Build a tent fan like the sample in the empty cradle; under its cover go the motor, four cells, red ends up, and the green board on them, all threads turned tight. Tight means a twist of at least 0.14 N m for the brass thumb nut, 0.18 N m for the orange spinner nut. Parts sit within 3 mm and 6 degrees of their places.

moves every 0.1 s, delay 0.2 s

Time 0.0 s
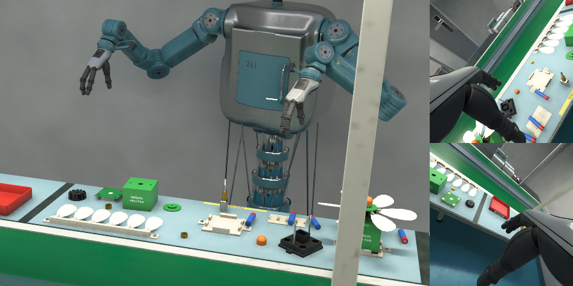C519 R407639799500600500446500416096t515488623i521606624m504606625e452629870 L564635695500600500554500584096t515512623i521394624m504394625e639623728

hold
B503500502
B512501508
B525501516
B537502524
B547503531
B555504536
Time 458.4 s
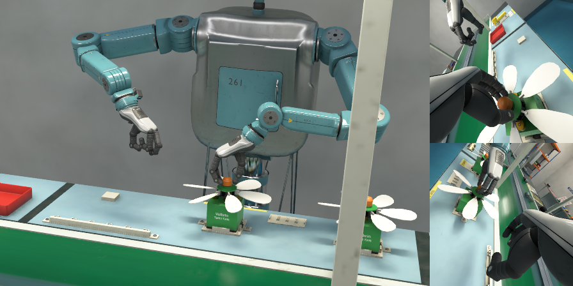C519 R459656680500600500574499433022t516521607i517573607m507543574e406597757 L518671675501600500594499535026t515473624i524432625m506432625e613630679

L499500500500445500500e459528520
L499500500499445499500t500501500
L500501500499445499500m500499500
L500500500500455499500e455512518
L500500501500475499500
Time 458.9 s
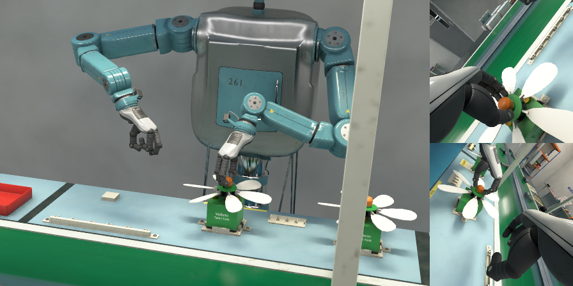C519 R459656680500600500574500433022t516521607i517573607m507543574e406597757 L517670674499600500532500595027t515474624i524432625m506432625e593644692

hold
hold
hold
L500500500500501499500t501498500i500502500m500502500
L500500500500505499500i500501500m500501500
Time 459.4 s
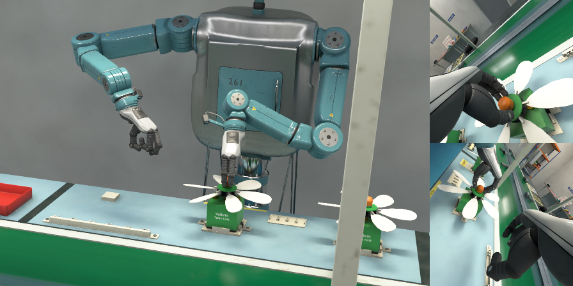C519 R459656680500600500574500433022t516521607i517573607m507543574e406597757 L518670675500600500501500600027t515474624i524432625m506431625e587645694

L500501500500522499500t501493499i500503499m500503499
L501501499500541500500t500501500i500499500m500500501e540488482
L501500499500552500500t500495499i500502500m500502500
L501500500501555500500t500490497i499505499m500505498
L500500501501555500500t501485496i499508498m500507497e543470478
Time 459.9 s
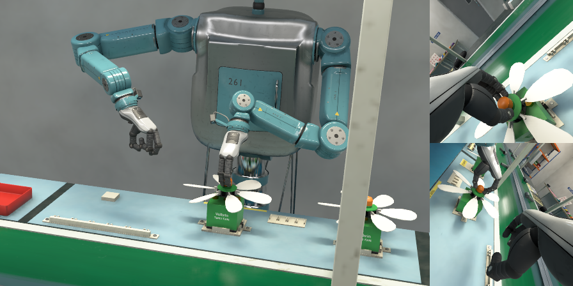C519 R459656680500600500574499433022t516521607i517573607m507543574e406597757 L518671674501600499539500592024t516472624i524433625m506433625e600641687

L501500500501555501500t500488496
L501499499501555501500t500488497m500507498
L501499499501554501500
L500499499501553501500
L500499498501553500500
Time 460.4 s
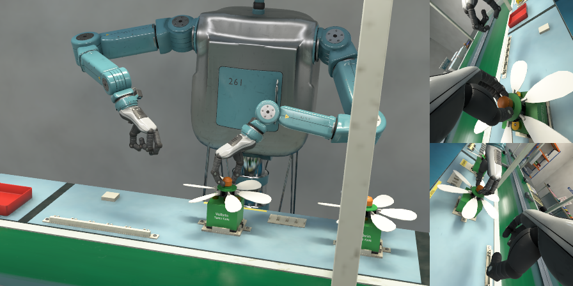C519 R459656680500600500574500433022t516521607i517573607m507543574e406597757 L518671675501600499598499518019t516469623i524435625m506434625e614624675

L499499498500553500500
L499499499500554501500t499490497m500506498
L499500500501554501500i499505499
L499500500501555500500t499491497m500505498
L499499500500555500500
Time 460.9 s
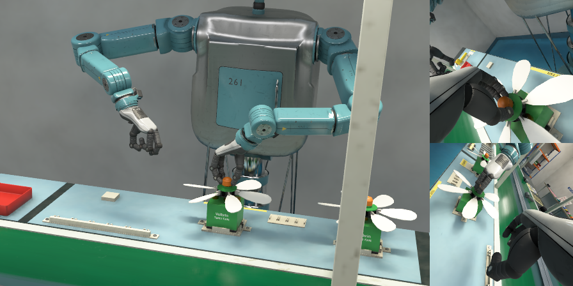C519 R459656680500600500574500433022t516521607i517573607m507543574e406597757 L518671674500600499571500430019t516469624i524435625m507434625e600616668

L499499500500552500500t499491498i500504499
L499499500500535500500
hold
hold
L501500500499500500500t498492498i499503499m500504499
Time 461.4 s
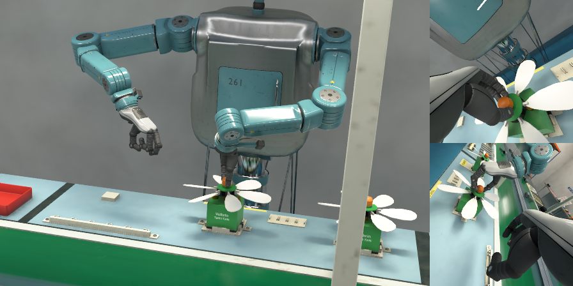C519 R459656680500600500574500433022t516521607i517573607m507543574e406597757 L517671674499600501500501400020t516470624i524436625m507434625e580613669

L500500500t498494498m500503499
Li499502499
R503502502 Lt499497499i500501500m500502499
R510505504499499499500 Lt500499500i500501500m500501500
R519510508498497497500 L500500500500490500500t500501500i500499500m500499500
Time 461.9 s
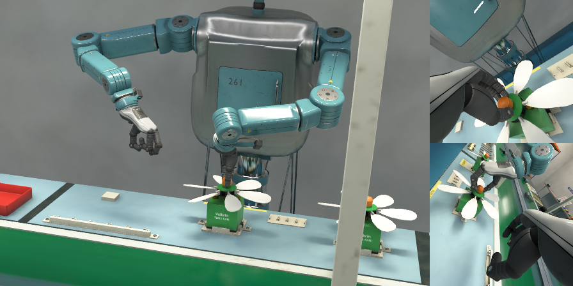C519 R459656680500600500574500433022t516521607i517573607m507543574e406597757 L518671674499600500499500400020t516470624i524435625m507434625e580613669

R527515513495495494500 L500500500500469500500t500501500i500499500m500499500
R534519517493493490500 L501500500500453500500t500502500i500498500m500498500e546508500
R537522519492491488500 L501500500500447500500
R539524519491490486500 L501500500500446500500i500499500
R538525519491490485500 L500500500500445500500
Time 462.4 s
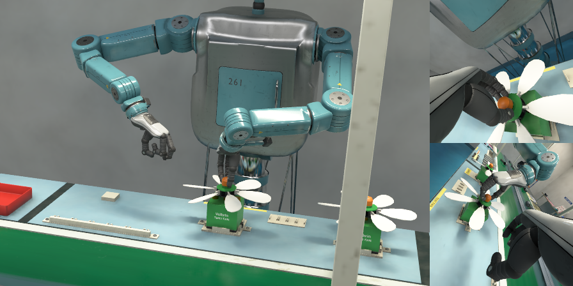C519 R472663685511599492579486440022t516521607i517573607m507543574e407602759 L518670674500600499545499411025t515472624i524433625m507432625e596616668

R536526518492491486500e508523499 L500500501501446501500t500501500m500501500
R532526516493492488500e510527499 L500500502501448501500e528518517
R527526512495494490500 L500500501500448501500
R518526508497496494500 L500500500500446500500t500501500
R510524505 L500500499500445500500
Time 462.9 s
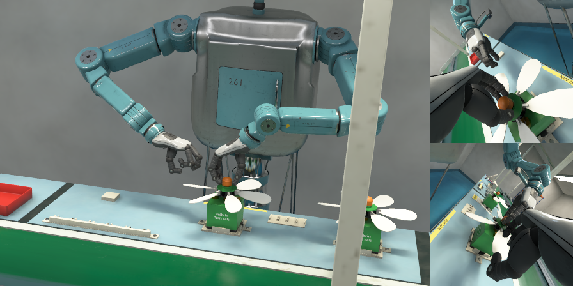C519 R492676693536592481581460457022t516521607i517573607m507543574e412615760 L518671674501600499599499486026t515473624i524432625m507432625e613623674

R504521502499499500500 L499500500500445500500
R499517497499496500500 L499500499499445500500
R493509489500488500500 L499500499499445500500e461528519
R489503483500483500500 L499501500500445499500
R489499482500482500500 L500501499500445499500e449518519
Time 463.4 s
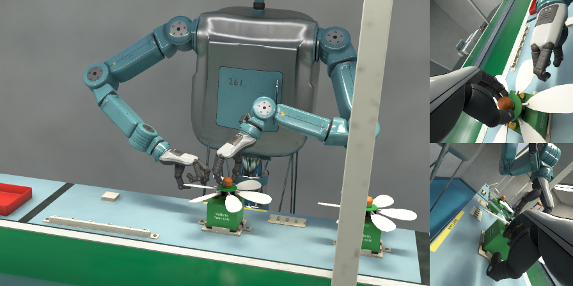C519 R496687694540590482582456463022t516521607i517573607m507543574e417625759 L518670674500600500567500574027t515474624i524432625m507432625e604639685

R491499488500486500500 L500500500500453499500
R495499494 L500500501499474499500
hold
L500501500500499499500m500499500
L500500500i500499500
